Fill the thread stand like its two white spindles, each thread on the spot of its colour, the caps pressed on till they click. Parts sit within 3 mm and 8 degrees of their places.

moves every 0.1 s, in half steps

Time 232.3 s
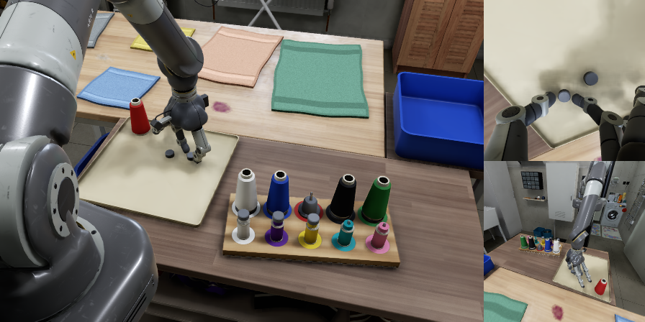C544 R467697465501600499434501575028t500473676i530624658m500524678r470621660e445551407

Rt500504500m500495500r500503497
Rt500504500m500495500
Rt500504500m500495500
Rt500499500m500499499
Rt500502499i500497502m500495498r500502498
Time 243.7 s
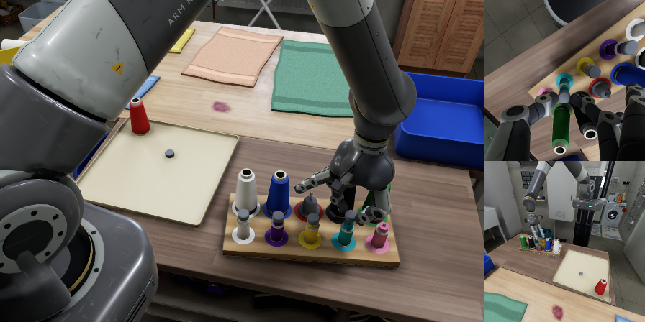C544 R558672392501600500429501570020t500477676i530614666m500520678r470610669e503524369

R498504499
R496510499
R498512499
R500508500
R500506500
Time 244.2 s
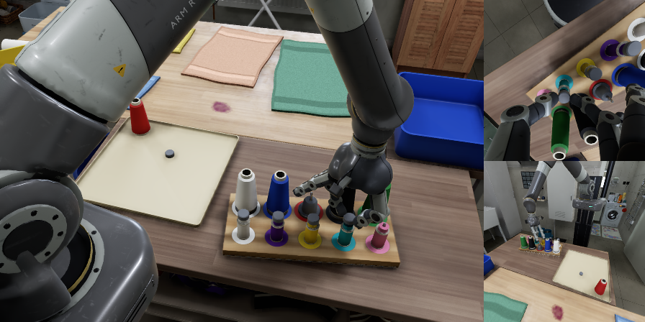C544 R557674392501600499429501570020t500477676i530614666m500520678r470610669e504525369

R500508500
R500508500
R500508500
hold
hold
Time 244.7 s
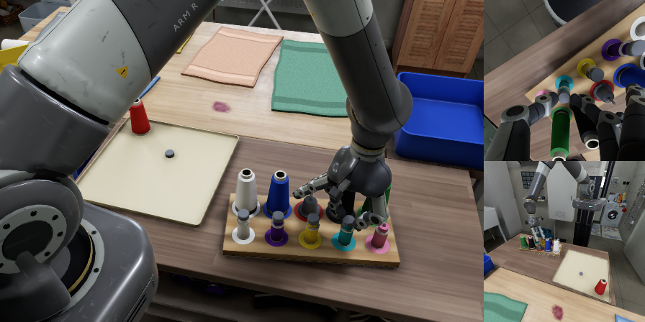C544 R557676392501600499429501570020t500477676i530614666m500520678r470610669e505526370

hold
Rt500502500m500497499r500503498
Rt500501500m500500501r500501500
Rt500499500m500502500
Rt500497500m500503500
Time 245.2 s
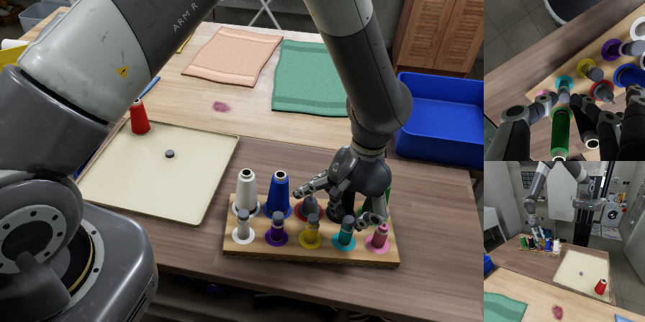C544 R557676392501600500429501570023t500476676i530614666m500522679r470610668e505526370

Rt500496499m500504499
hold
Rt500498500i500505496r500506496
Rt500499500i500508494r500510493
R500492500500500502500i500508493r500510492
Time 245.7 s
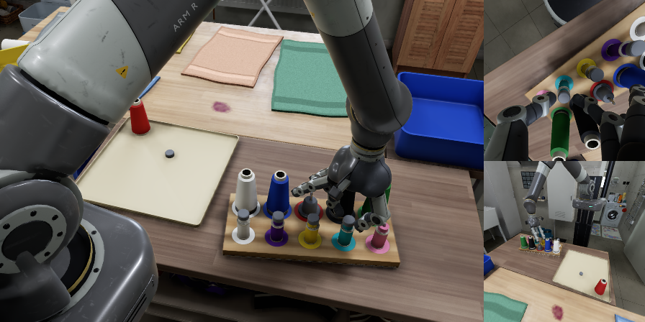C544 R557676392500600499429501570029t500473676i530619662m500525678r470618663e505526370

R502480500505500505500i500506495r500507494
R502478500505500505500t500505500i500505496m500495500r500506494
R501488498r500505495
R500498500500500502500t500505500m500495500
Rt500505500m500495500
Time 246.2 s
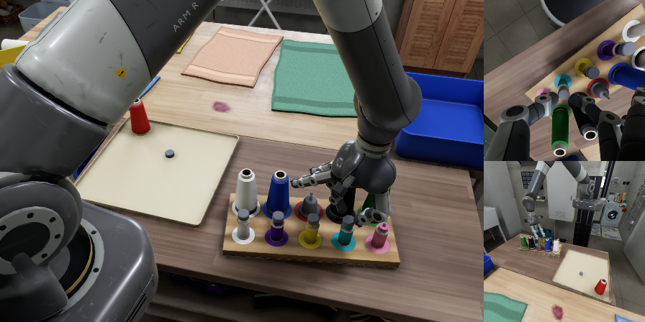C544 R557673392497600502429497570020t500478676i530624658m500520678r470620661e506524366

Rt500505500m500495500
Rt500505500m500495500
Rt500505500m500495500
Rt500505500m500495500
Rt500505500m500495500
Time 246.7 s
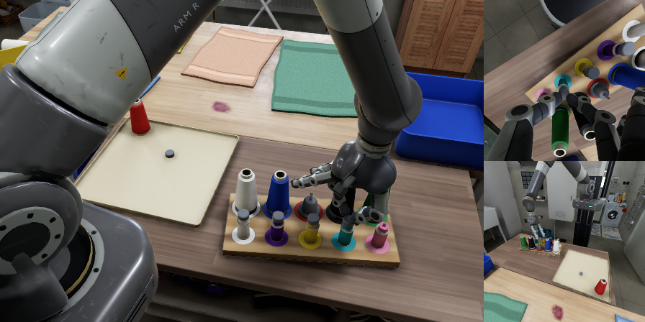C544 R557673392497600502429497570005t500485676i530624658m500513678r470619662e506524366

Rt500505500m500495500
Rt500505500m500495500
Rt500501499i500501499m500498499
R500502500t500507497i500499500m500489495r500504497
R500506500t500515493i500496503m500476488r500501500
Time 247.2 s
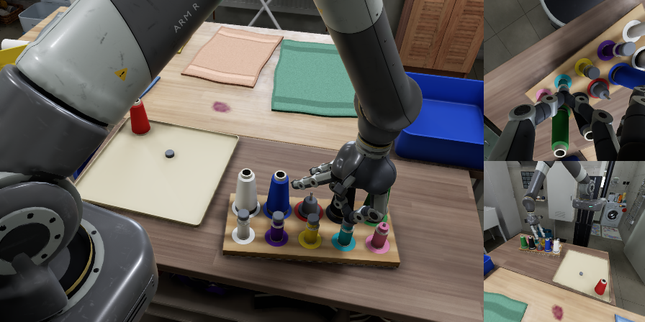C544 R557673392497600502429497570000t500489675i530621661m500508677r470621660e506524366

R500512500t500518492i500492507m500473486r500494505
R500516500t500511495i500488508m500483492r500490508
R498522500t500506498i500491506m500490496r500490508
R498530500t500504499i500498501m500494498r500497502
R498536500i500501499r500503497
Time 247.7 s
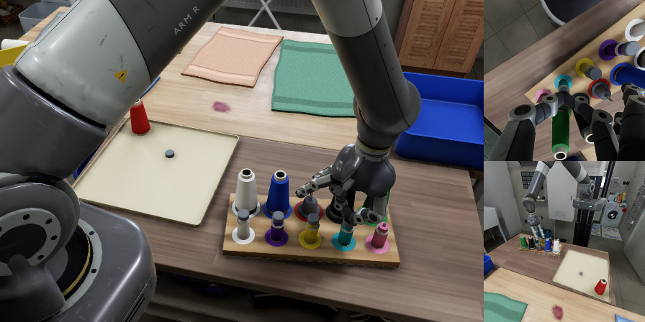C544 R558674391498600502429497570000t500489675i530609669m500507676r470611668e507525366

R498538500t500506498i500503498m500493498
R499540502i500503498m500491498r500502498
Rt500507498i500503498m500490498r500499501
R499534502m500488497
R499520502t500508497m500487496
R499508502
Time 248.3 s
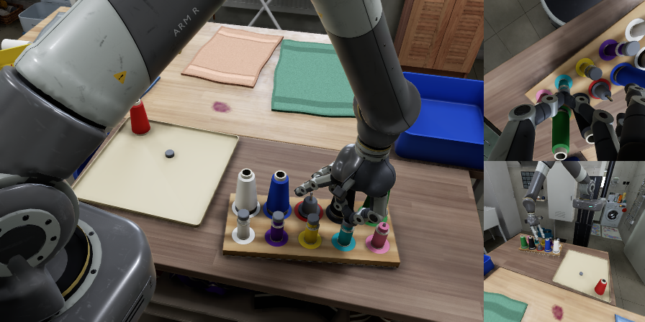C544 R558674391498600502429497570000t500489675i530612667m500507676r470613667e507525366

R498494500t500510496i500499501m500486495
R498482500t500511496i500498501m500485494r500499500
R498474500m500483492
R500478500t500512495m500482491r500498501
Ri500498501m500481491r500497502
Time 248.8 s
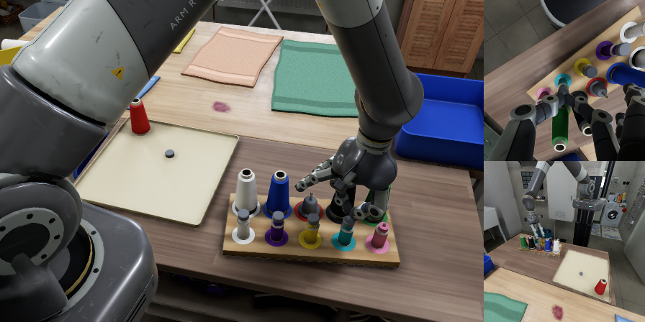C544 R557670392498600502429497570000t500490675i530610668m500507677r470611667e505522365

Rt500513494m500479490r500496502
Rt500514494i500497502r500497502
Rt500514493i500497502m500477488r500497502
Ri500496503m500478488r500496502
Rt500508496i500492505m500487494r500492505
Rt500501499i500492505m500496498r500492504
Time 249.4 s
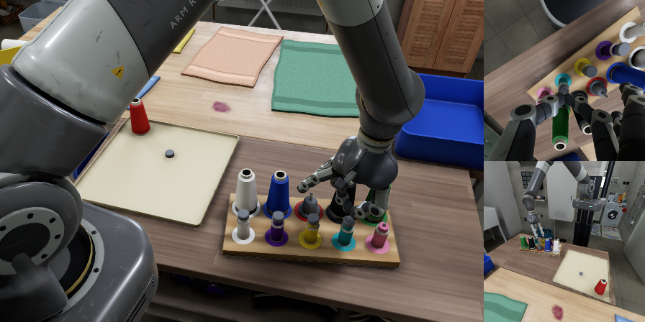C544 R557670392497600502429497570000t500490675i530604672m500507677r470603672e505522365

Rt500499499i500496502m500499499r500493504
Ri500502498r500501499
Ri500506496r500507496
Ri500507496r500509495
Ri500506496r500508496
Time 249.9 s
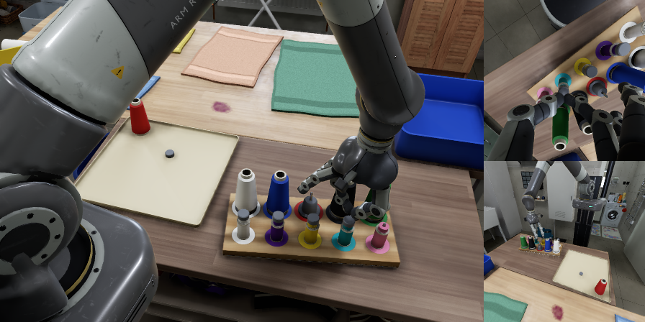C544 R557670392497600502429497570000t500488675i530605671m500508677r470604671e505522365

Ri500505497r500505497
R496496501
R491484506502504500500r500502499
R479472517502510500500t500501500i500502499r500502499
R457466533500518500500t500492501i500506496m500508501r500505496
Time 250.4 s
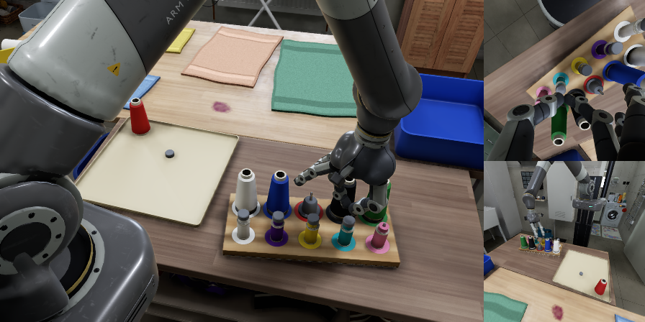C544 R555666393498600503431496573000t500488675i530610668m500508677r470610668e502519365

R438468548498526500500t500479501i500511492m500523501r500511492
R424472560498530500500t500473501i500513490m500529501r500513490
R417476565500534500500t500479500
R417480565500536500500m500511500
R415484566500534500500t500496500r500502498e425490539
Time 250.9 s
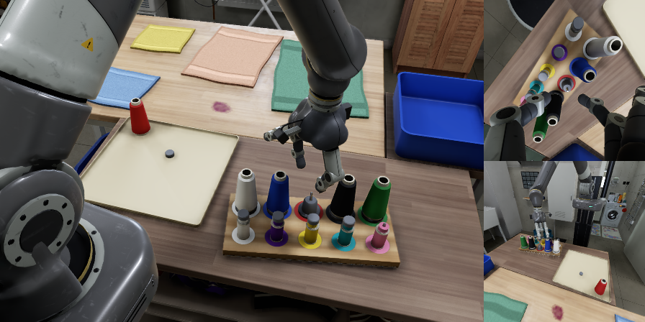C544 R535659409499600503456496590052t500461676i530624657m500537678r470624658e485512373

R416488568500534500500t500499500e423494537
R414490568500534500500e426498534
R415490566500536502500m500499500e427502530
R415492566500536502500e428504528
R416494568500534500500
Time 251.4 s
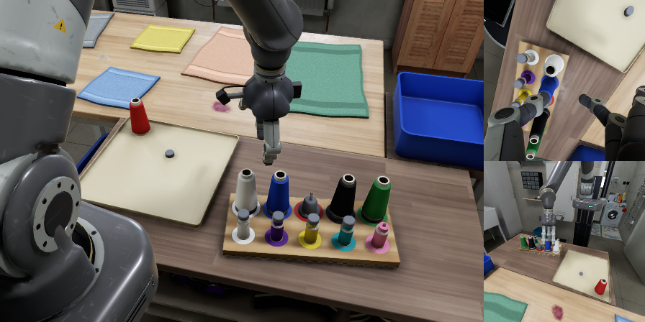C544 R511656427499600504488496599054t500460676i530624657m500537678r470625657e464512382

R414494568500534500500
R413496566500536500500
R415498566500536500500
R416498568500534500500
R416498568500534500500
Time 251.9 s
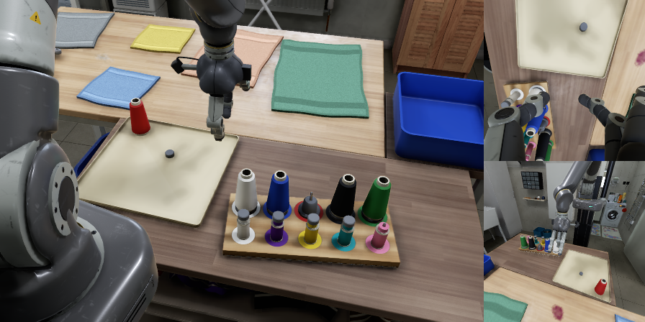C544 R488655446501600503522497598054t500460676i530624657m500537678r470625657e444516388

R413500566500536500500e427532520
R413502566500536502500e429536519
R414504568502534500500
R416506568502534500500
R415506566500534500500
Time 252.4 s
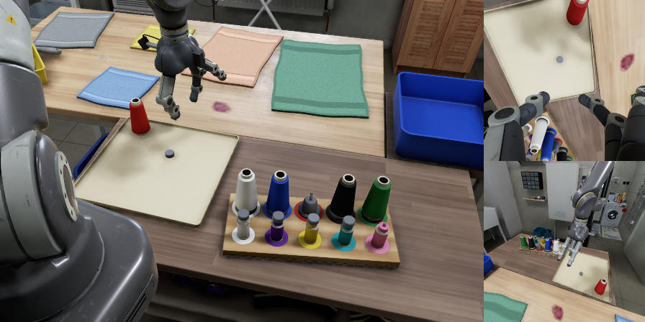C544 R464656465502600503553497584054t500460676i530624657m500537678r470625657e425527394

R415506566500536500500
R416510568502536500500
R416514568502534501500
R417516565502534501500e461570518
R420520562502534500500
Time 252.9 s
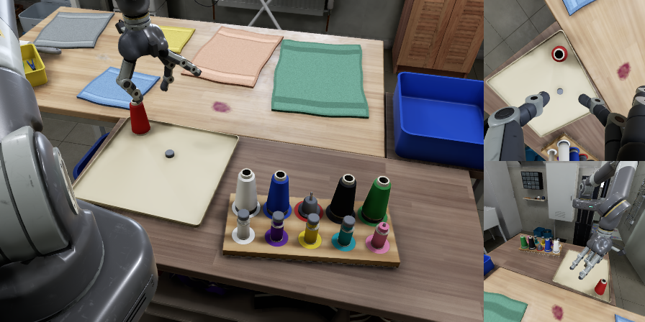C544 R441659483503600502579497562054t500460676i530624657m500537678r470625657e412544398

R429526556502530500500
R443530547502522501500
R468530528502514501500
R487524513502508501500
R495512505
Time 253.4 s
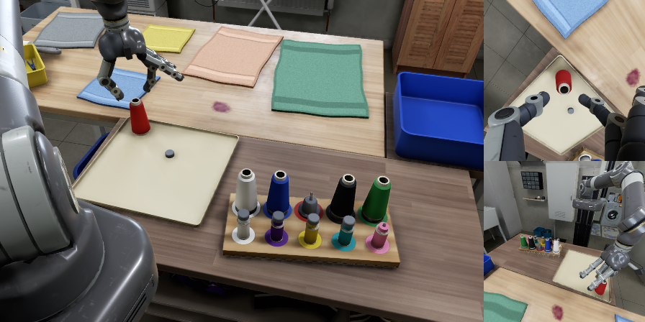C544 R427666493503600501589496545054t500460676i530624657m500537678r470625657e409559402

hold
R502500500
hold
hold
R502510501
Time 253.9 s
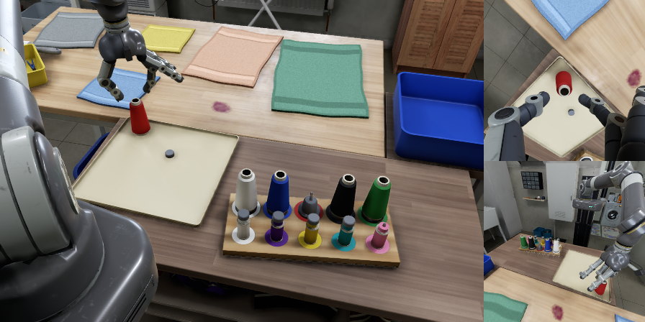C544 R427667493503600502589497545054t500460676i530624657m500537678r470625657e410559402

R503524503
R502540501
R500546502
R500542500
R500534500500500500500t500504500m500495500
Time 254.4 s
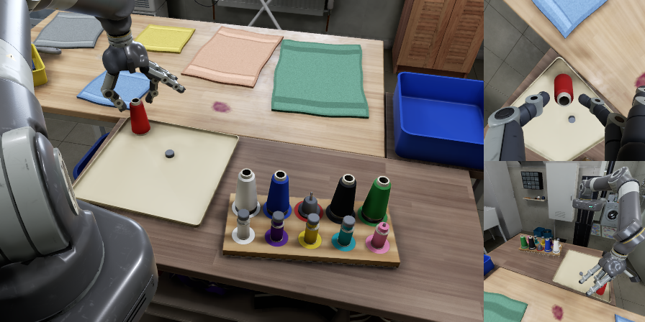C544 R427676494503600502589497546054t500460676i530624657m500537678r470625657e411566404

R500522500t500505500m500494500
R502514500t500505500m500494500
Rt500505500m500494500
Rt500505500m500494500
Rt500505500m500494500
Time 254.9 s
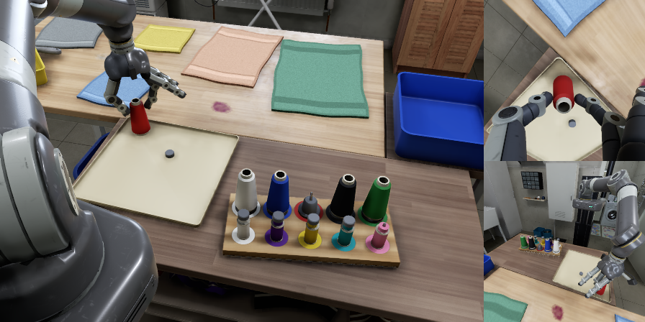C544 R428680494503600502589497546038t500467676i530624657m500528678r470625657e412569405

Rt500502500m500494500
Rt500505499i500499501m500492498r500498502
Rt500510497i500496504m500485495r500493506
Rt500515495i500492507m500479491r500493506
Ri500491507m500480492r500492506
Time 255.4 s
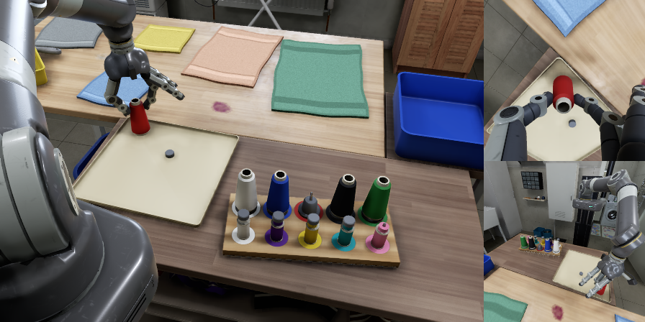C544 R428680494503600502589497546033t500469676i530619662m500525678r470618662e412569404

R501498498t500515496i500492506m500479493r500492506
R505486495i500492506m500479493r500492506
R512470491i500492505r500492505
R530454478500498500500i500492505r500492505
R549448465r500492505
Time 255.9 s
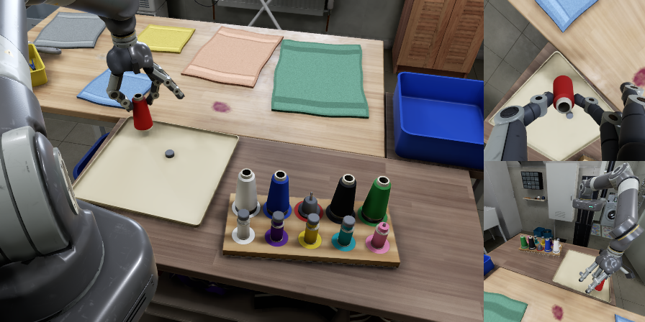C544 R432673490503600502589496546033t500469676i530606671m500526678r470606671e411562403

R565446455500496500500i500494503r500492505e502428483
R576448447i500494503r500493504e506428482
R581450441498496499500
R582454441498496499500i500495502
R582458441498496500500
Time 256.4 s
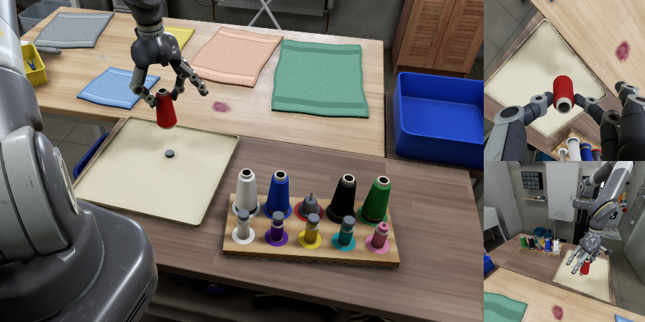C544 R453660476503600502587496550033t500469676i530598675m500526678r470598675e414541398

R585460442498496500500i500495502r500498501
R585462442498496499500
R584466441498496499500e533456484
R584468441498496500500e535458483
R586468440500496500500e539460482
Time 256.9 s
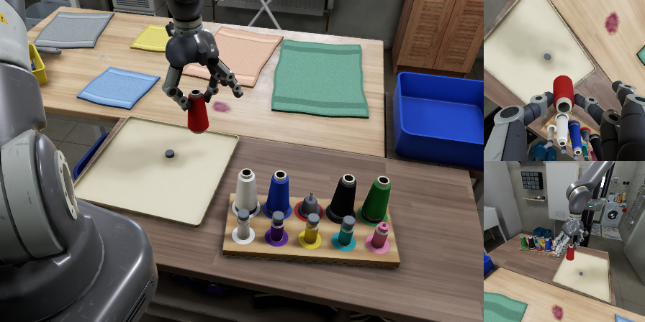C544 R476650459502600502585497553033t500469676i530595676m500526678r470597676e424527393

R586470440500496498500
R586472438498496499500
R586476438498494500500
R588478440
R588480438498496500500
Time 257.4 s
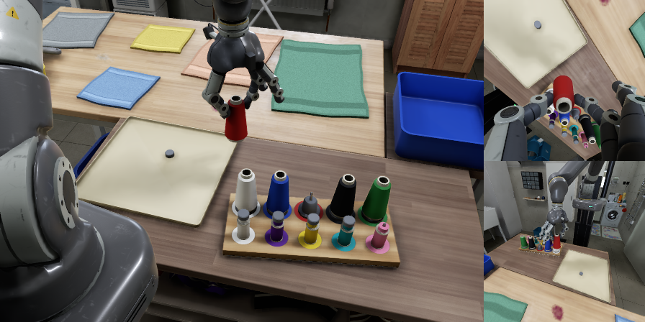C544 R501643443502600502582497557033t500469676i530595676m500526678r470597676e438517388

R588484438498496499500
R588488438500496498500e549486488
R588492438500496500500e551490490
R588496438500496500500e555494491
R588504438500496500500e560500494
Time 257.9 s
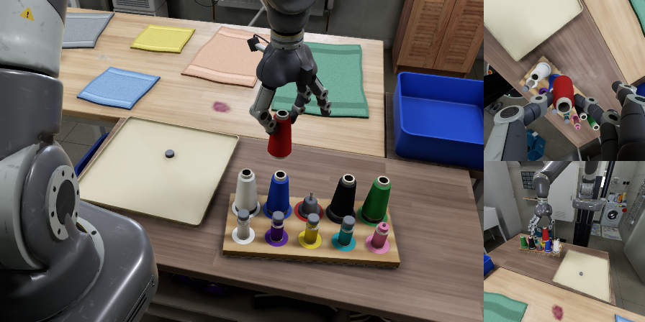C544 R525641425502600502580497561033t500469676i530595676m500526678r470597676e453513385

R586518440500496498500
R579532444500496498500
R558546457500496500500
R539554472
R518548488
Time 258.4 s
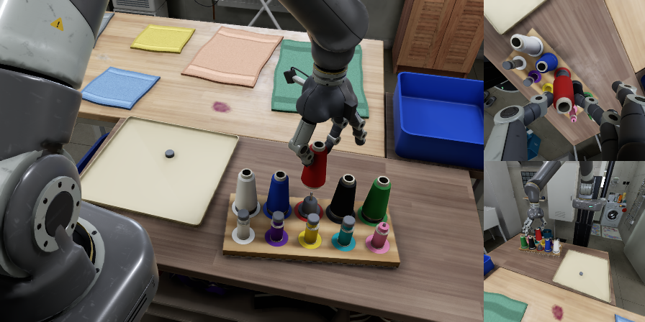C544 R541652414502600502578497563033t500469676i530595676m500526678r470597676e469518386

R505532497
R498514500
R500504498
hold
hold
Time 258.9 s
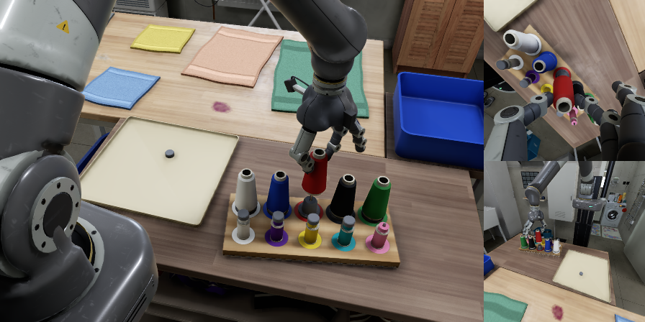C544 R541656414503600502578497563033t500469676i530595676m500526678r470597676e471520387

R498512500
R496526501
R496538501
R498542500
R500540498e510526516
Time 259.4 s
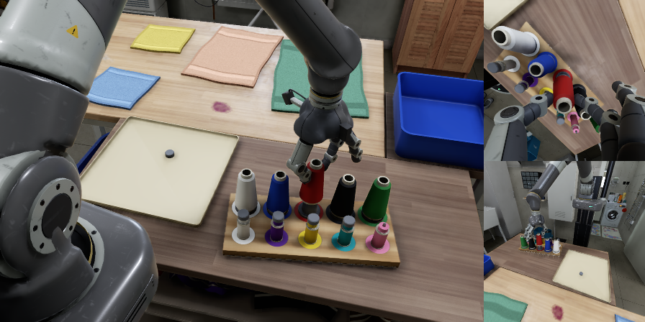C544 R541664414503600502578497563033t500469676i530595676m500526678r470597676e473524389

R500536500
R500534500
R500532500
R500524500
R500516500
